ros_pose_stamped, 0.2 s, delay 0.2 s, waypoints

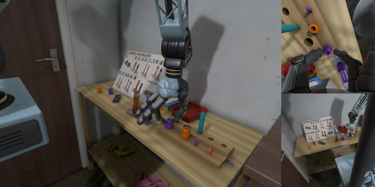R 588 -136 864, 0 0 -100, -83 55 0, 33, tips 0 -29 176, 30 125 157, 0 27 178, -30 125 156. Camera 134 -455 1179, 63 69 -36, 74 -67 1
pose: {position: {x: 0.5884, y: -0.1358, z: 0.8639}, orientation: {x: -0.474, y: 0.880, z: 0.000, w: 0.000}}
gripper: {position: 0.0326}
thumb: {thumb_x: 0.0000, thumb_y: -0.0289, thumb_z: 0.1759}
index: {index_x: 0.0303, index_y: 0.1249, index_z: 0.1568}
middle: {middle_x: 0.0000, middle_y: 0.0271, middle_z: 0.1780}
ring: {ring_x: -0.0303, ring_y: 0.1251, ring_z: 0.1564}

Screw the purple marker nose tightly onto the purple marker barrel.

pose: {position: {x: 0.5885, y: -0.1353, z: 0.8645}, orientation: {x: -0.473, y: 0.881, z: -0.001, w: -0.002}}
gripper: {position: 0.0234}
thumb: {thumb_x: 0.0000, thumb_y: -0.0239, thumb_z: 0.1759}
index: {index_x: 0.0303, index_y: 0.1257, index_z: 0.1566}
middle: {middle_x: 0.0000, middle_y: 0.0221, middle_z: 0.1780}
ring: {ring_x: -0.0303, ring_y: 0.1257, ring_z: 0.1558}
